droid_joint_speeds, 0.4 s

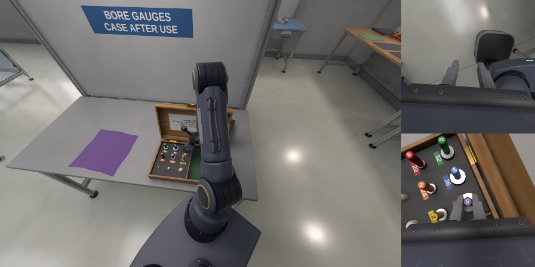R joints 24 35 -24 126 114 27 -168, 389 -368 65, 51 12 -85, 23 -97 0, 16. L joints 0 -21 -14 117 -25 80 -10, 240 363 353, 0 0 -100, -1 -100 0, 36. Torso joints 582. Base. Head -51 51. Camera 19 -59 790, 39 -48 -78, -78 -63 0

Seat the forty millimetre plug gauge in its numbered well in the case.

[-0.13, 0.13, -0.18, -0.02, 0.04, 0.15, 0.01, 1.00, 0.00, 0.00, 0.00, -0.01, 0.00, 0.01, 0.00, 0.67, -0.002, 0.000, 0.000, 0.000, 0.00, 0.00]
